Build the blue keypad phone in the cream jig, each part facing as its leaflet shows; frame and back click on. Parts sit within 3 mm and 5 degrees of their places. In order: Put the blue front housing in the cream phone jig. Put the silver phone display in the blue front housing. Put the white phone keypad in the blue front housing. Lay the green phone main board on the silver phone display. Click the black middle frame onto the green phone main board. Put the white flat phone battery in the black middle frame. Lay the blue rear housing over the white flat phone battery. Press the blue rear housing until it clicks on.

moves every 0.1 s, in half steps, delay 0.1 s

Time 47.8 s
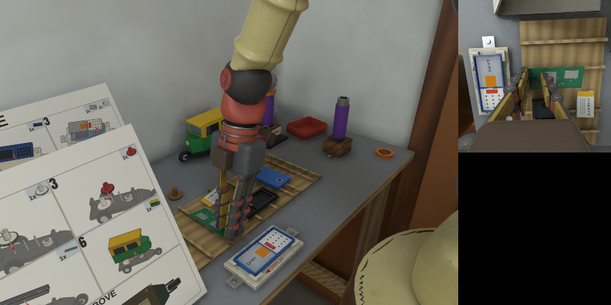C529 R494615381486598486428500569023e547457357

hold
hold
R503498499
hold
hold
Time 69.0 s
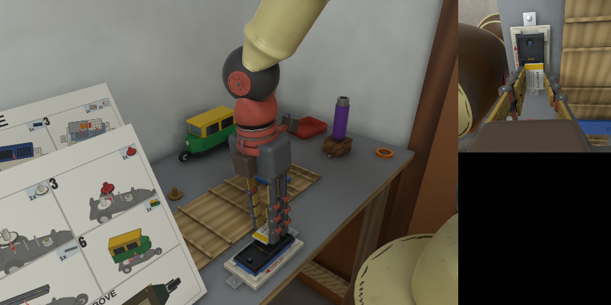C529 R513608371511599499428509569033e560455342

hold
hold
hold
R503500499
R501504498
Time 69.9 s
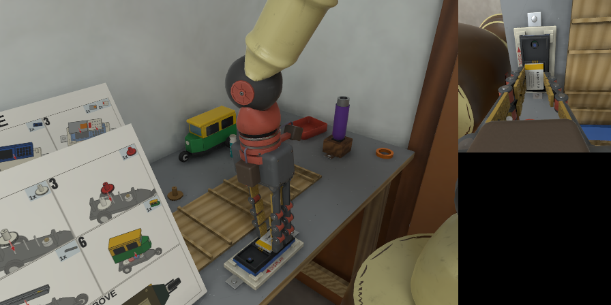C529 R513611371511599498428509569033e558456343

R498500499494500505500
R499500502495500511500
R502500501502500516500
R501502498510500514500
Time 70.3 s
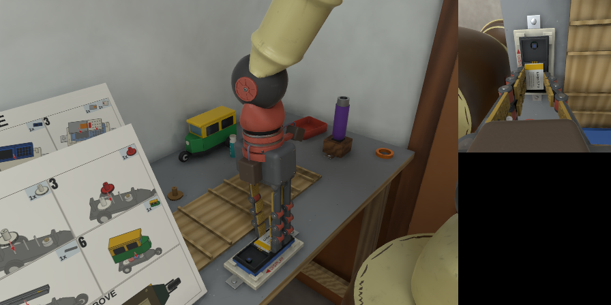C529 R513611371505600496428506569033e560455343

R502500497509500508500
hold
R500498500499500502500
hold
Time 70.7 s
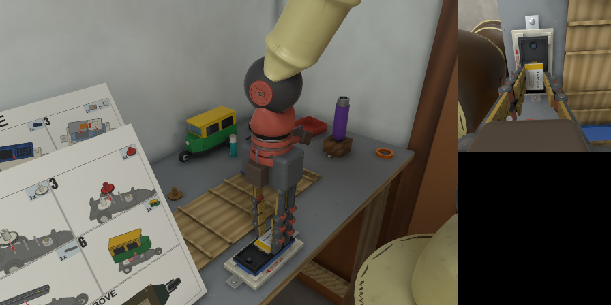C529 R513611371501600500428501569033e562455341

R501498498
R501498498500500500510
R501498498500500500507
hold
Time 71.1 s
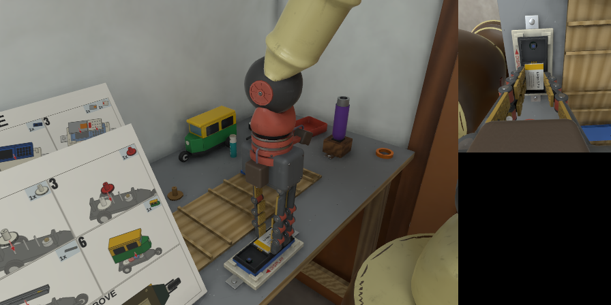C529 R513611370501600500428501569033e562455341

hold
hold
hold
hold
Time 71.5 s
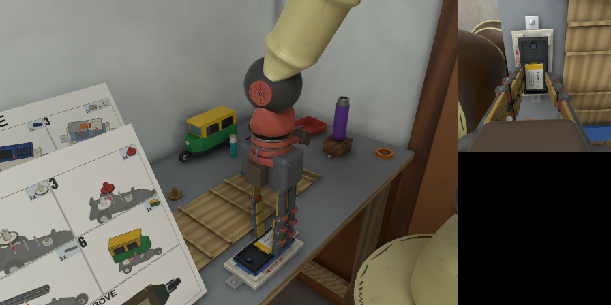C529 R513611370501600500428501569040e562455341

hold
R502490501
R502482504500500500540
R504476522500500500540
R506476545500500500540
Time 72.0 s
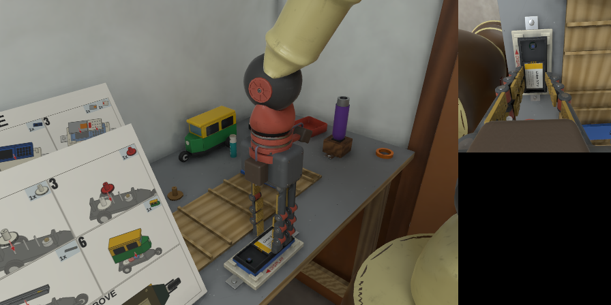C529 R513609371501600500428501569040e565454340

R507482575500498500540
R509492598500498500540
R508496609502498501540
R509498612502498501540
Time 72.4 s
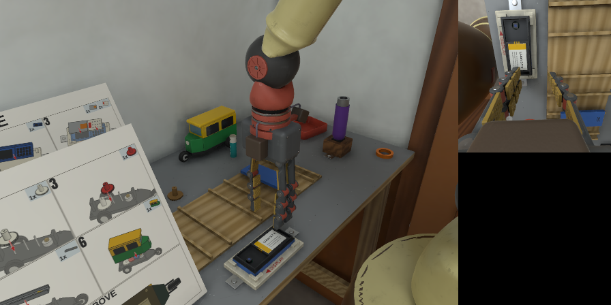C529 R514606388500600499427501568060e562455348

R510496610503498499540
R510496610503498499540
R509498612503498499540
R509502608
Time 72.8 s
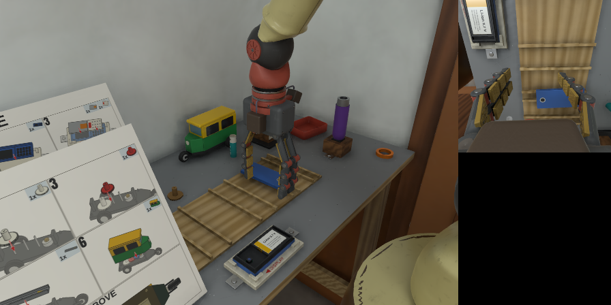C529 R515606415500600498426501567100e558459360

R508508585
R506514559503498499500
R504516529
R503512509
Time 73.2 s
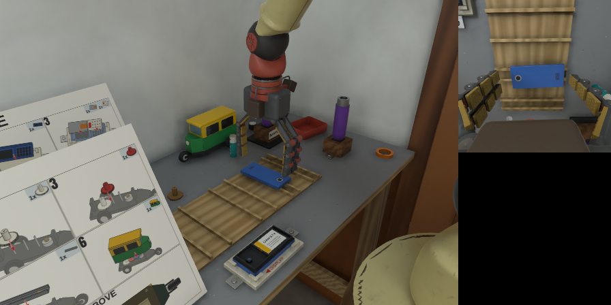C529 R515609428500600499425501566122e555463370

R503506499
hold
hold
hold
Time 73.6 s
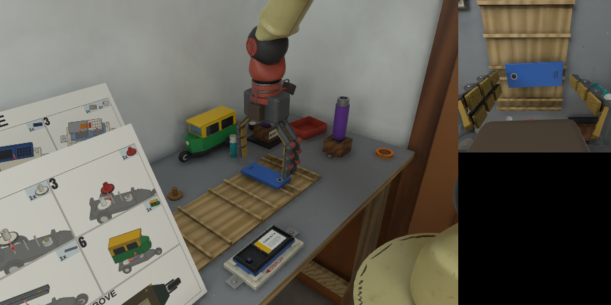C529 R515610429500600499425500566122e554463370

hold
R503504499
R504510501
R504520501
R503524499
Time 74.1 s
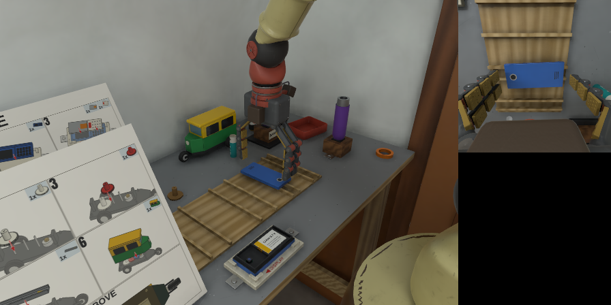C529 R515614429500600499425501566122e553464372

R501522498
R501514498
hold
hold
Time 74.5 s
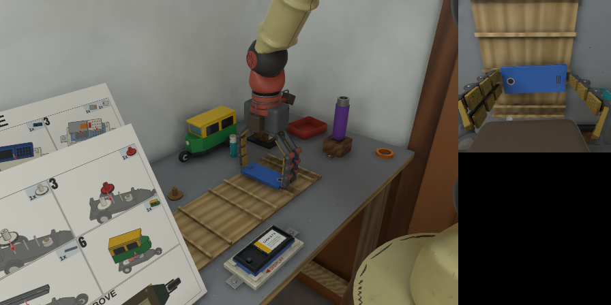C529 R515617429500600499425501566122e552466374

R503496499502500501485
R503498499
hold
hold
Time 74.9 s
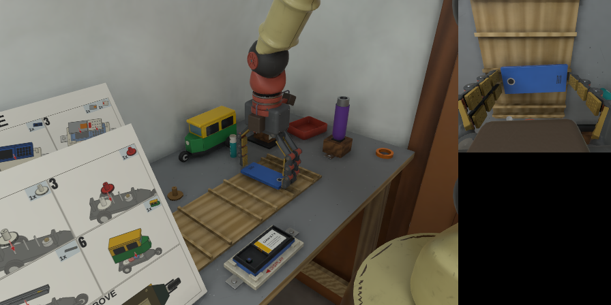C529 R515617429500600500425500566122e552466374

hold
hold
hold
hold
